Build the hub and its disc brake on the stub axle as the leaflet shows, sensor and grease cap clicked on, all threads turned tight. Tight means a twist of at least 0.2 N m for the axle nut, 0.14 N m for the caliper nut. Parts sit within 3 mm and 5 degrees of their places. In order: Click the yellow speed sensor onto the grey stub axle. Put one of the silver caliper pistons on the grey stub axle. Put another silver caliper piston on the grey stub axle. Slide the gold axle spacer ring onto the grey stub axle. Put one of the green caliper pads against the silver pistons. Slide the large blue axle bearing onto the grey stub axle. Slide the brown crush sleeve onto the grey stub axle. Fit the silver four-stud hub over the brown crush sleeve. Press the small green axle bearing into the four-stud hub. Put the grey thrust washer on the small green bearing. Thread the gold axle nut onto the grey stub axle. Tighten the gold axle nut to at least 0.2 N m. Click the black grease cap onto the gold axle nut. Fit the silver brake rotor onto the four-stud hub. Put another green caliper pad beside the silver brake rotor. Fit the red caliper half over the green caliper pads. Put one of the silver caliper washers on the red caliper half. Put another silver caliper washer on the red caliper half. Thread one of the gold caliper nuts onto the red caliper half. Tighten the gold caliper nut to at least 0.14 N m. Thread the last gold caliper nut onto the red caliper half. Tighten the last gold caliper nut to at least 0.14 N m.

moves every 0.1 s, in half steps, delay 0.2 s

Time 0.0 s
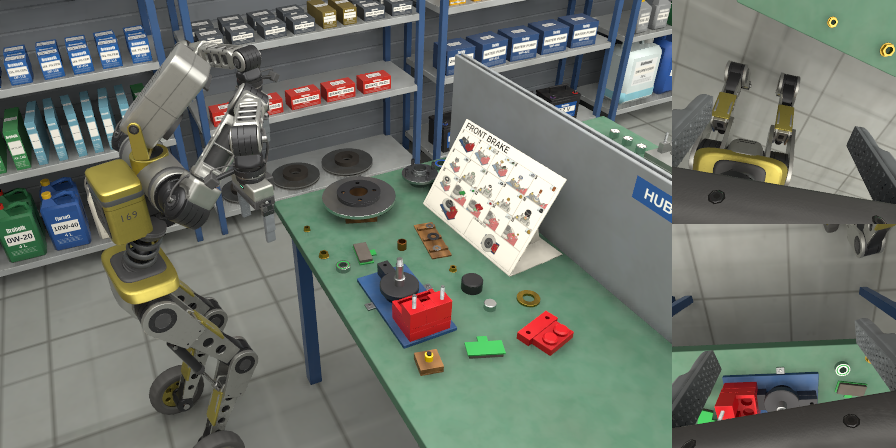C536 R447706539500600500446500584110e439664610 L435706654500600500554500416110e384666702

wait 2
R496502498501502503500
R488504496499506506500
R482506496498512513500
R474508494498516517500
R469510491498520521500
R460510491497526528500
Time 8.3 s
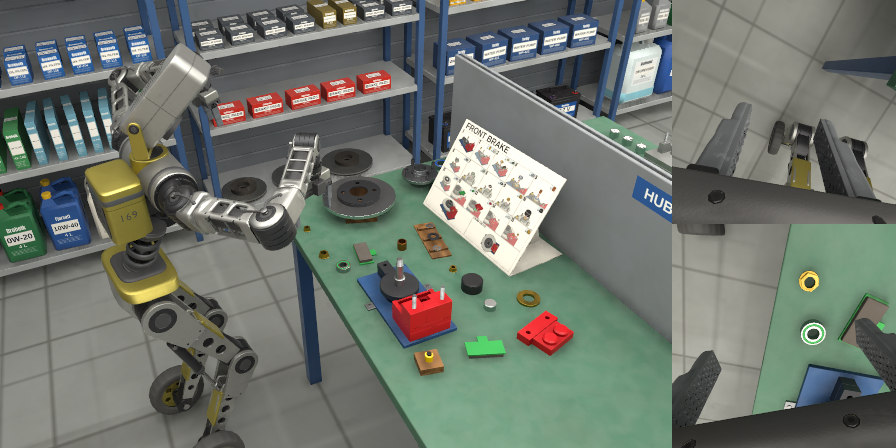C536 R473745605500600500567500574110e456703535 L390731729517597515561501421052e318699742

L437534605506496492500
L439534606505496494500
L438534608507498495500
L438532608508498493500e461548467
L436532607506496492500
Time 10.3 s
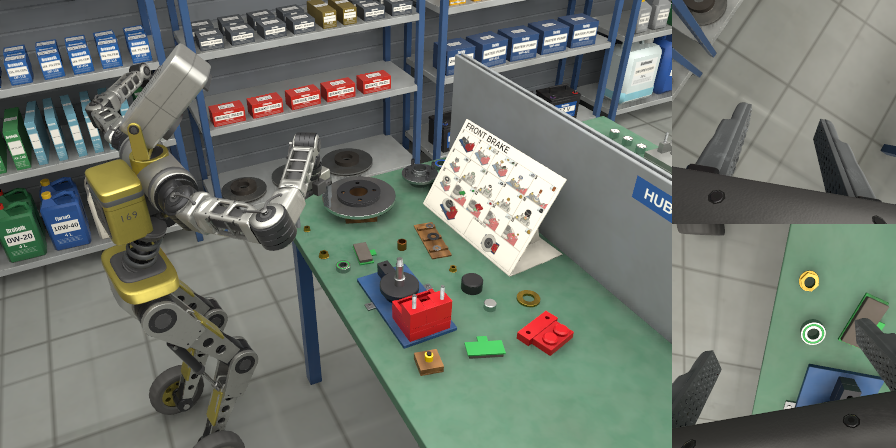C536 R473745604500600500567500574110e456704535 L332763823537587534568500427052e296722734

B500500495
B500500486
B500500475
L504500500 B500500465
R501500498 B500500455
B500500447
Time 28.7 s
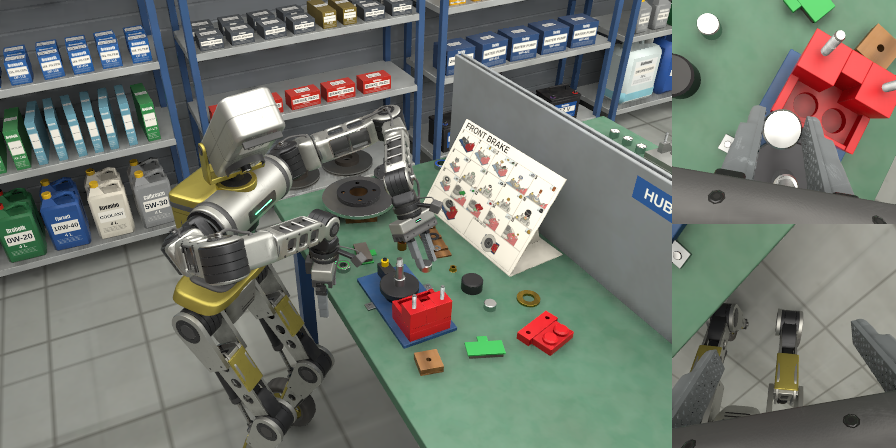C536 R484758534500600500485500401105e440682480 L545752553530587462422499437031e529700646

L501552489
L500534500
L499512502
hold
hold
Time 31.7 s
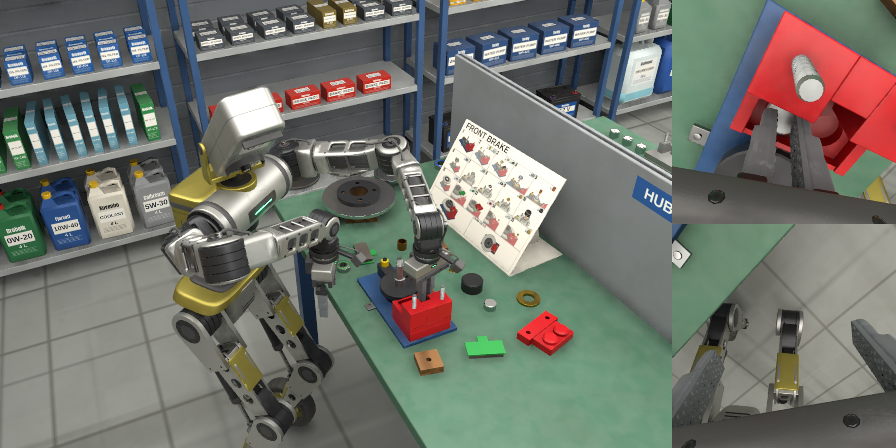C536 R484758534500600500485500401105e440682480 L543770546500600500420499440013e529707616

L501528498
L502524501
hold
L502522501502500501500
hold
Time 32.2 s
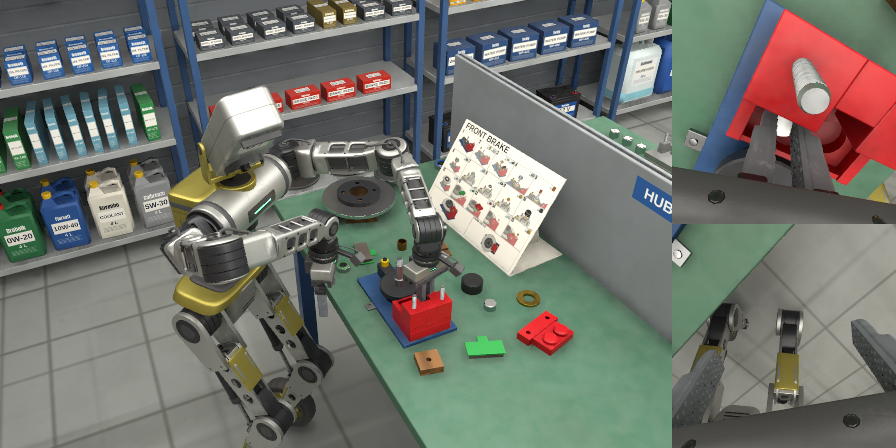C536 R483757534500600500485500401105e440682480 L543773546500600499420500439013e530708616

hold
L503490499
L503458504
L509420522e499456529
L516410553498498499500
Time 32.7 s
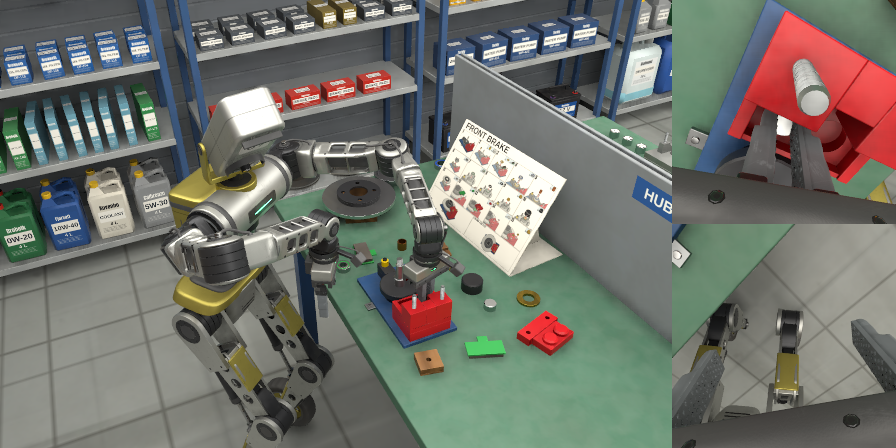C536 R484758534500600500485500401105e440682480 L544772546500600501420500440013e529708615

L529444586500496500500
L539486611500496500540
L542508621500496500500e501502610
L540510622500496500500
L540510622502494501500
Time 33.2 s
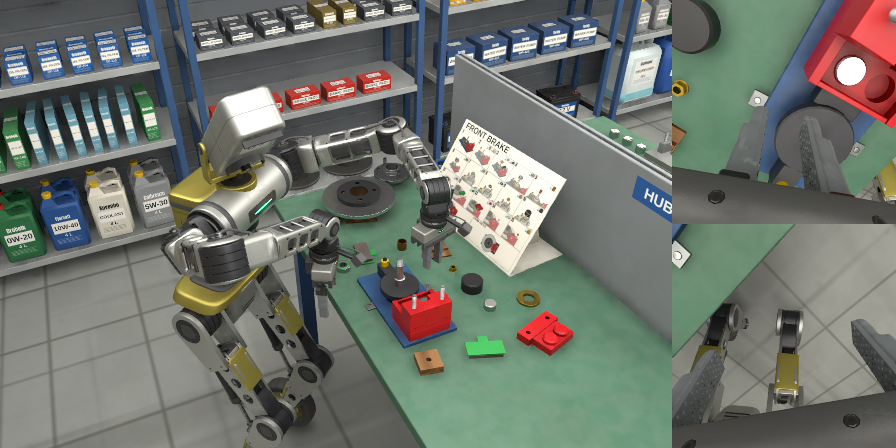C536 R484758534500600500485500401105e440682480 L550757563500600500422500438027e531701633

L542512623502494501500
L542514621502496501500
L541512621500496500500e470510583
L541510621500496500500
L541510621502496501500
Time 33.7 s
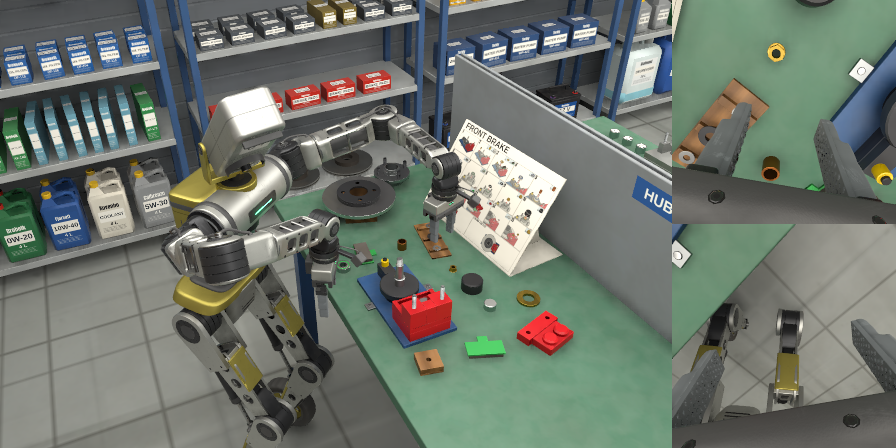C536 R484758534500600500485500401105e440682480 L561760596500600500425500434053e527705660

L541512621502494501500
L539512615
L531508591501496498500
L522506564
L513504533
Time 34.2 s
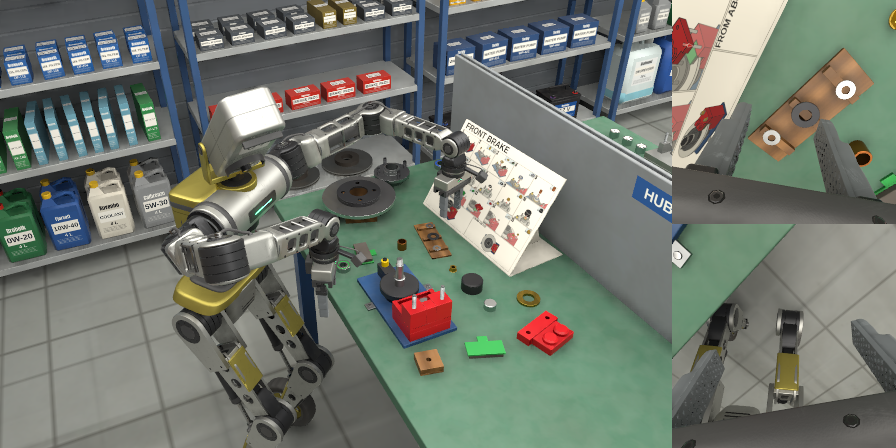C536 R484758534500600500485500401105e440682480 L572763631499600499428499431053e518709677

L504502511
hold
hold
B500500499
B501500492
B504500478
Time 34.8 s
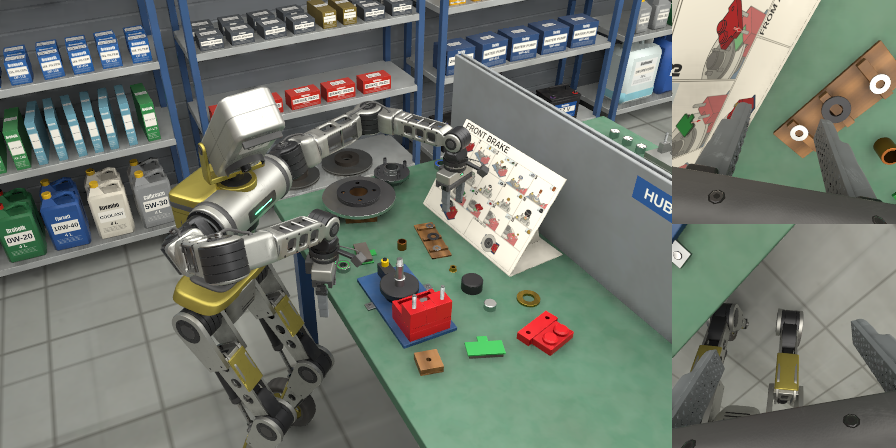C536 R484758534500600500485500401105e440682480 L574764637500600500428500431053e516711680

B507500462
R499500497500502500500 L500500496 B509499449
R499500497 L500500496 B511499439
B512499432
L501500498 B513500429
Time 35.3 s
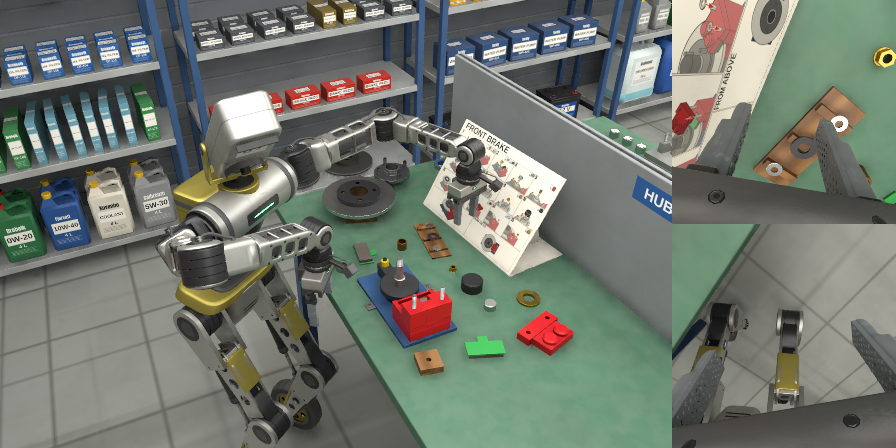C536 R480758527500600500475500403105e431682478 L580764620500600500421500438053e527710668

B513500431
B512499436
B510499445
B508499457
L501500503 B505500471
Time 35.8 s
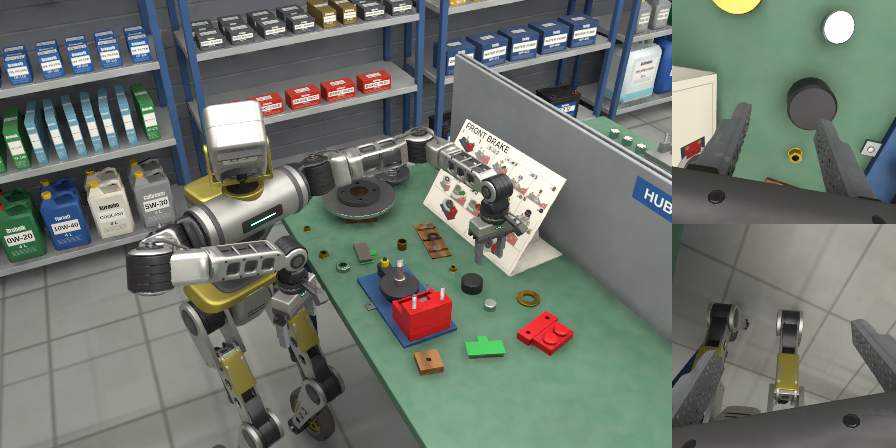C536 R466758508500600500449500414105e407682475 L588764570500600500407500462053e549710634

B502500486
R502500501 L502500505
hold
hold
R500500500
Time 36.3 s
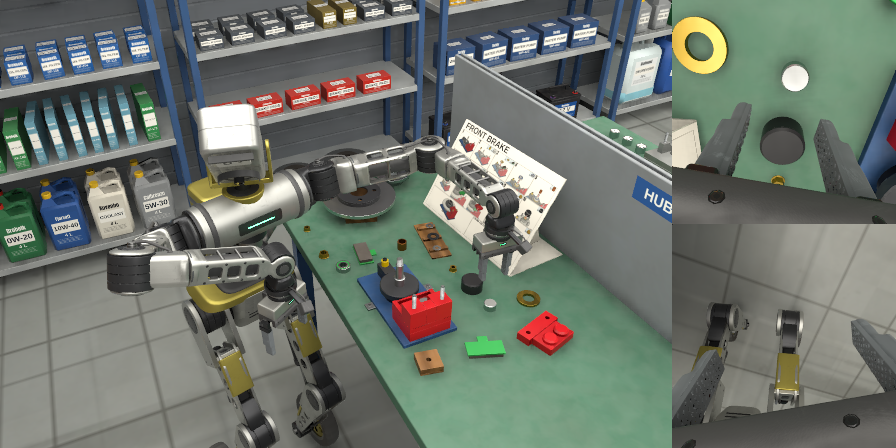C536 R461758504500600500443500418105e398682475 L588764558500600500405500469053e554710621

hold
hold
L499520493
L497542483
L495560478500502500500
L495566478
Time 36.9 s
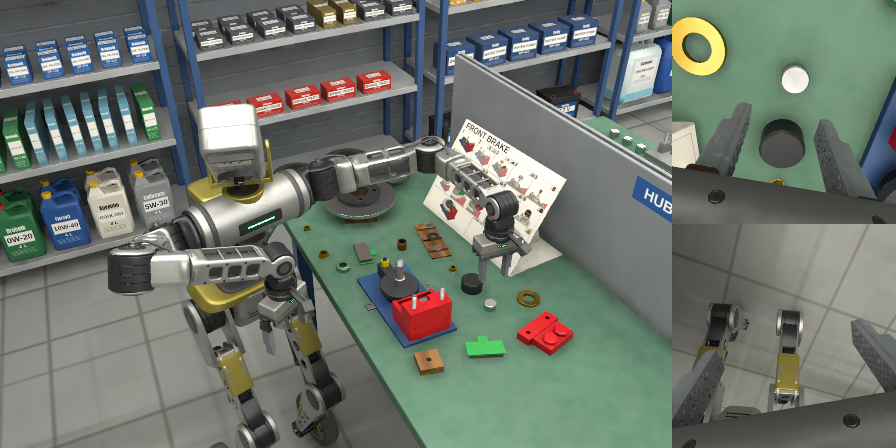C536 R461758504500600500443500418105e398682475 L588767557500600500405500469053e554711621

L496560485
L499546493
L501532498
L500522500
L499512502
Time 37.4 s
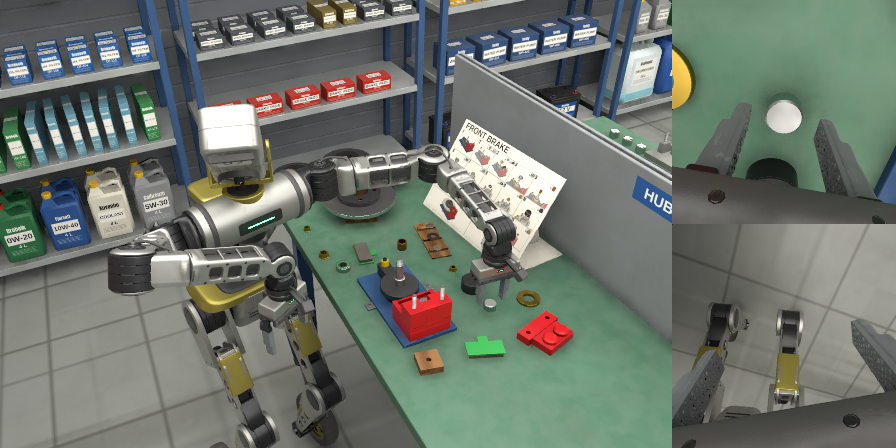C536 R461758504500600500443500418105e398682475 L587782553500600500405500470053e555715617

hold
hold
L500498500500500500460
L501500498500500500460
L501500498500500500460
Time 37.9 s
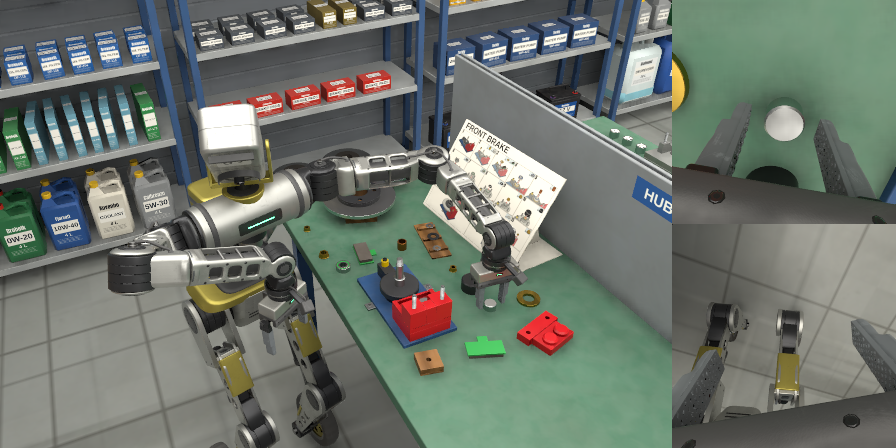C536 R461758504500600500443500418105e398682475 L587784553500600500405500470053e555716616

hold
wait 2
L492472498
L479442496
L451424491500498500500e496476518
L423422484500496500500e496470513
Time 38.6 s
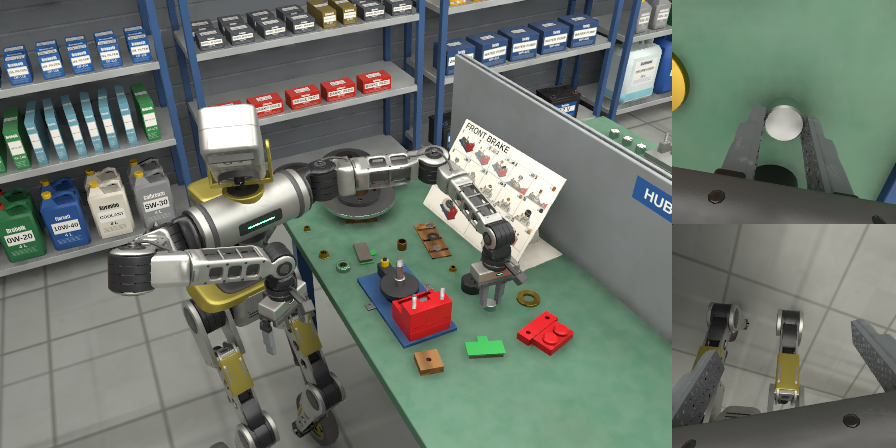C536 R461758504500600500443500418105e398682475 L586782553500600500405500470031e555715617

L407422481500496500500
L401424480502496501500
L394434479501496503500
L387448475499494502500
L383468475500494500500
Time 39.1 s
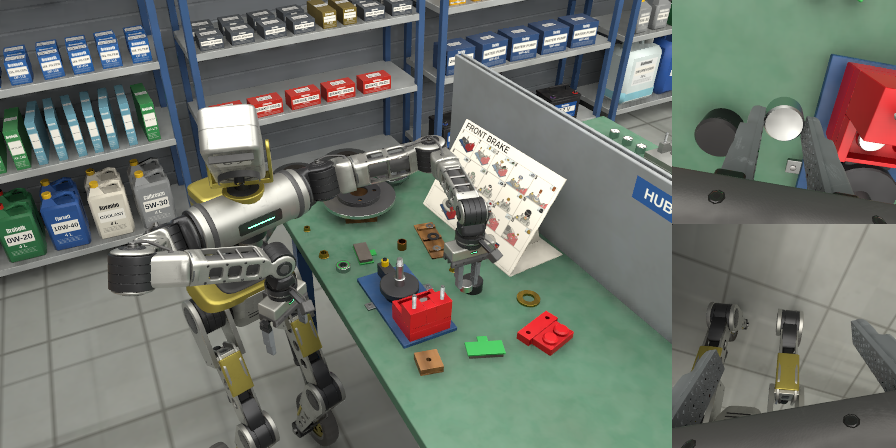C536 R461758504500600500443500418105e398682475 L566761548501600500406501467031e554709620

L386486477502496501500e502478465
L410516482501496503500
L439540488
L470554494
L488552496
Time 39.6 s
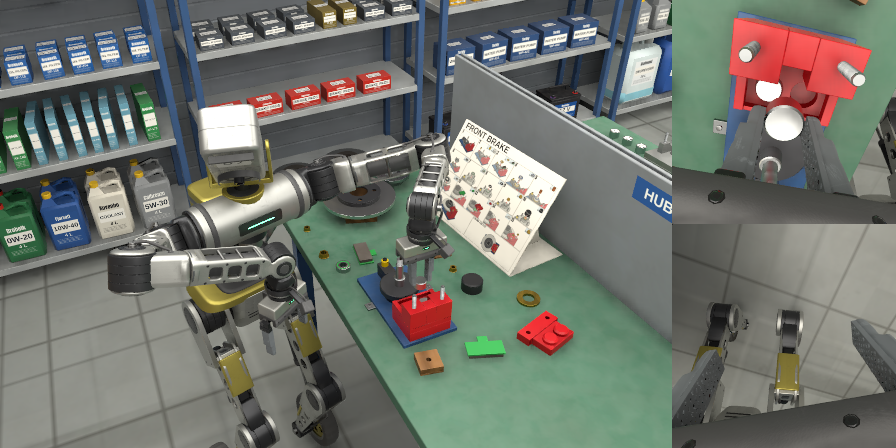C536 R461758504500600500443500418105e398682475 L538755543501600500407501463031e555704613

L496532498
hold
hold
hold
L502514501
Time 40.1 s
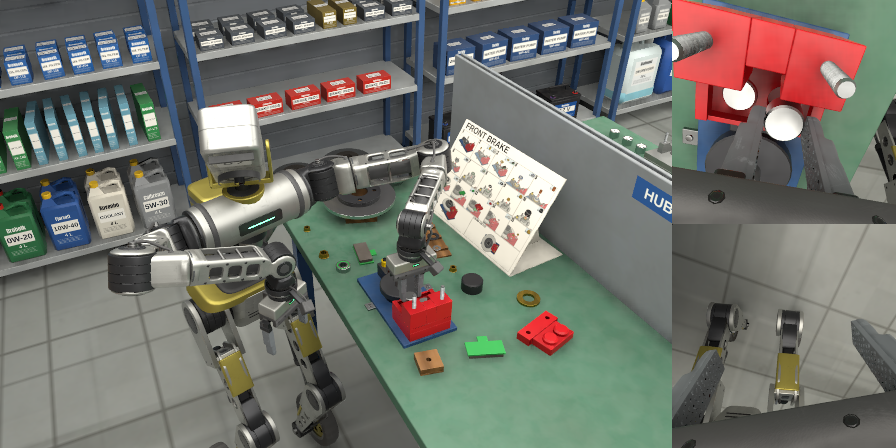C536 R461758504500600500443500418105e398682475 L534765542500600500407500463031e555707610

L500528500
L500530500
L500522500498500499510
L500510500498500499507
hold
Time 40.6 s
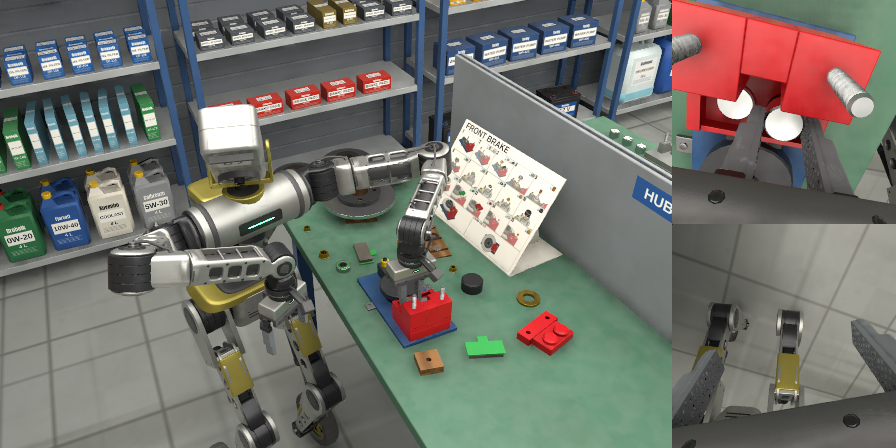C536 R461758504500600500443500418105e398682475 L534770542500600500407500463031e555709610

hold
hold
L500490500
L501482498502500501475
L501486498
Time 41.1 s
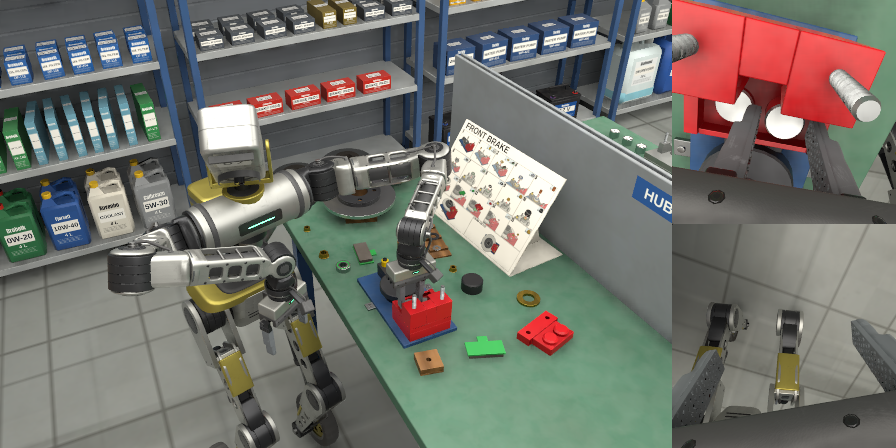C536 R461758504500600500443500418105e398682475 L534771542500600499407500463038e555710611

L500496500500500500500
hold
hold
L500510500
L500518500
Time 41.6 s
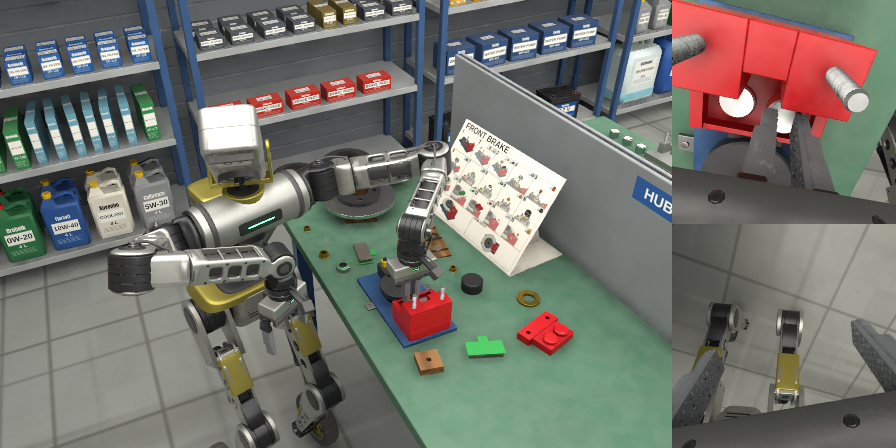C536 R461758504500600500443500418105e398682475 L534768542500600500407500463013e555709610

L500522500
L500522500
L500526500
L500528500e500502496
L500522500
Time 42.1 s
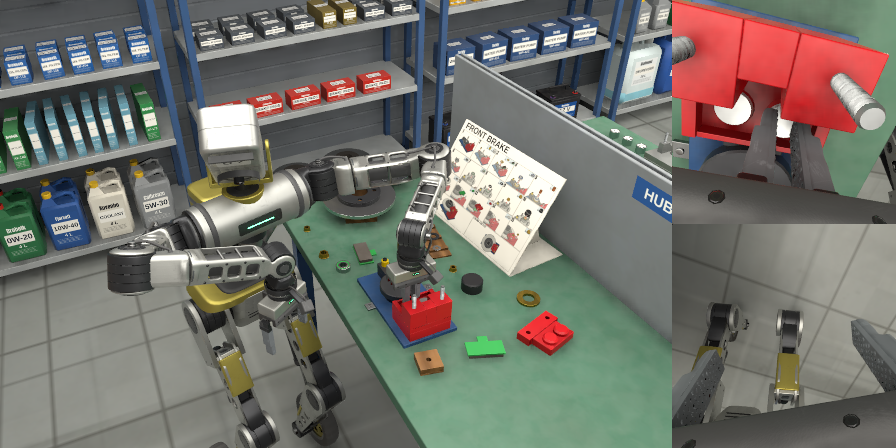C536 R461758504500600500443500418105e398682475 L534772542500600500407500463013e556710610

hold
hold
L500490500
L504456502
L527420504498500499500
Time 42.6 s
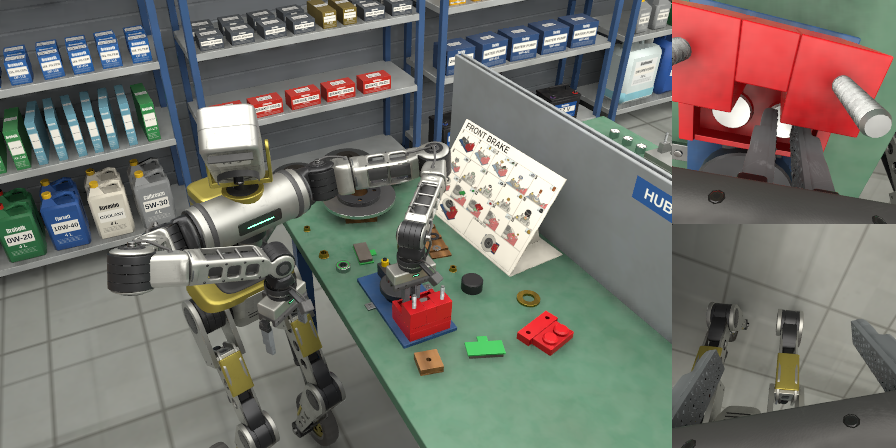C536 R461758505500600500443500418105e398682475 L534773541500600500407500463013e556710610

L555412511496502498500
L589446519496502500500
L615488526494502499540
L627514527495504497540e494510544
L627520527495504497540
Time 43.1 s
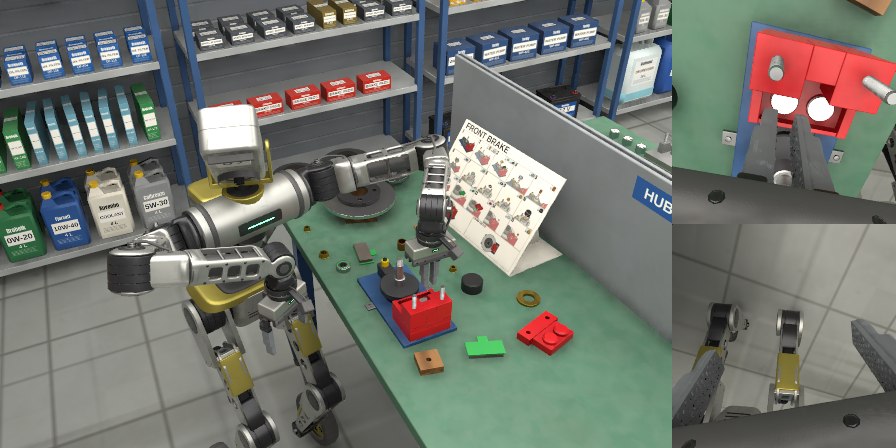C536 R461758504500600500443500418105e398682475 L548757545500600497407499464013e555707616

L627526527495504497531
L627534527496504496500
L625538526494504495500
L622542525493504496500
L620542524495502497500
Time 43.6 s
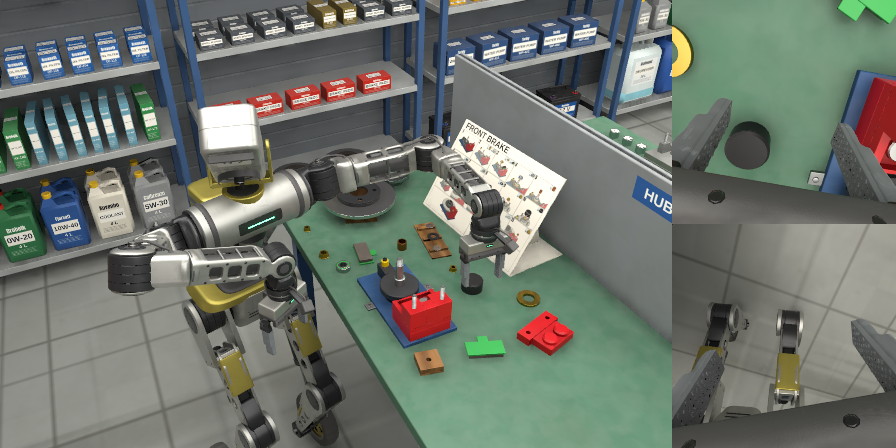C536 R461758504500600500443500418105e398682475 L582763552502600492406499467082e554711623

L615540521496502496500
L594532518496502496500e506506456
L565524512497502496500
L535512506
L511506501499500497500
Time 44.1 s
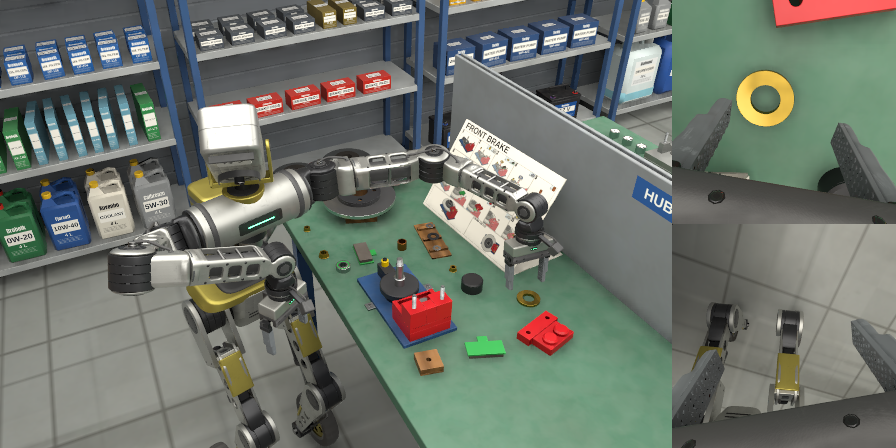C536 R461758504500600500443500418105e398682475 L611773559503599487405499469082e555714615

hold
L500500500
L501504498502500501500
L500520500513500504500
L499536502523500507500
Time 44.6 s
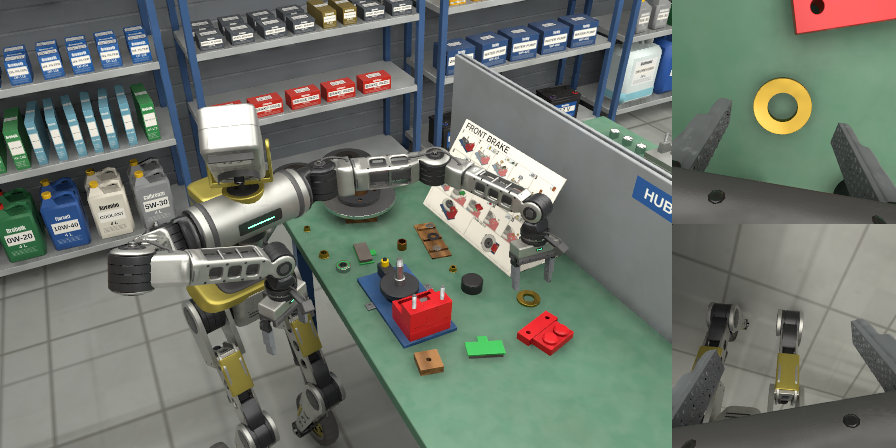C536 R461758504500600500443500418105e398682475 L614774559504599487405500470082e556715612

L499546502520500505500
L499546502510500503500
L499538502
L500526500
L500514500
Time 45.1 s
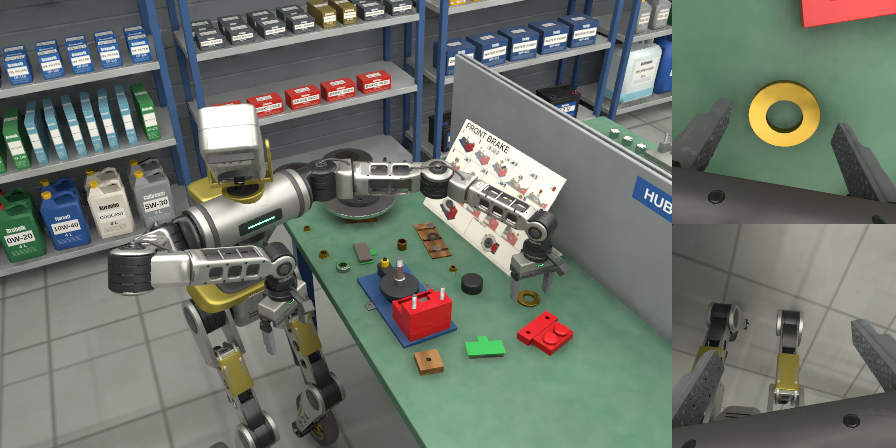C536 R461758504500600500443500418105e398682475 L613783559500600500405500470082e556718602

hold
hold
L500500500500500500460
L500500500500500500460
L500500500500500500460
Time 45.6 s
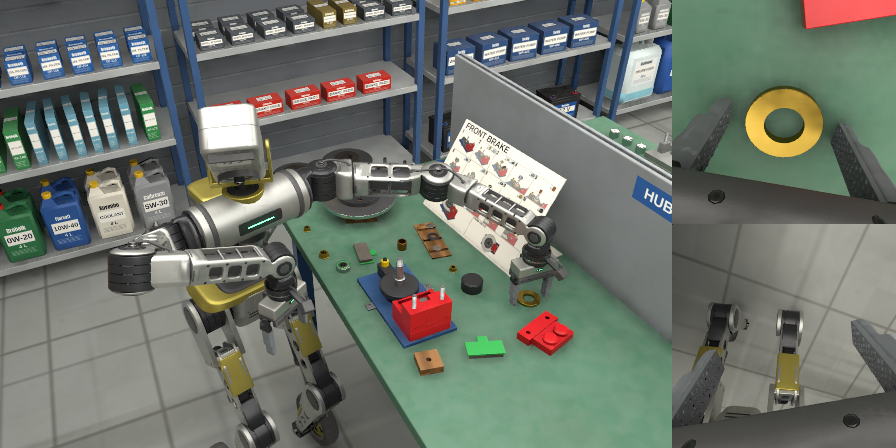C536 R461758504500600500443500418105e398682475 L613787559500600500405500470082e556720601

L500500500500500500460
L500500500500500500490
L500500500500500500490
L500500500500500500490
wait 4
R479484496 L494472495
R454466493 L479446488
R431448490 L450432471e501462530
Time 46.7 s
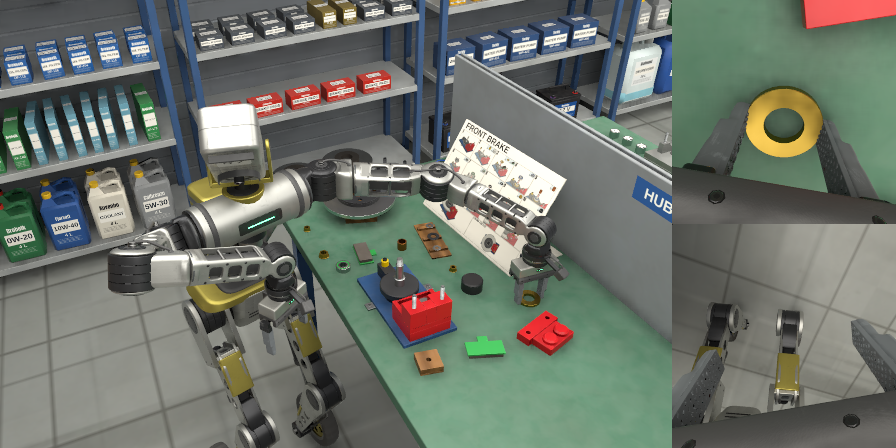C536 R461758504500600500443500418105e398682475 L613787560500600500405500470055e556720601

R417436488 L424434456e500464531
R409430486 L412438448500498500500e497466523
R408430488 L409440446
R410432489 L405440444
R415434487 L407440445
